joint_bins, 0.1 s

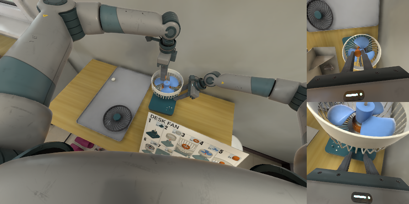R joints 65 43 -99 96 -88 36 139, 573 -105 825, 6 59 -80, 100 -10 0, 46. L joints 90 15 -97 98 90 -83 160, 566 -6 1015, -1 1 -100, 98 -21 -1, 27. Torso joints 804. Base. Head 6 60. Camera 118 4 1512, 49 5 -87, 10 -99 0

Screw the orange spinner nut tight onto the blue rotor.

128 128 128 128 128 128 128 92 126 127 127 126 127 129 130 0 128 128 128 128 128 128
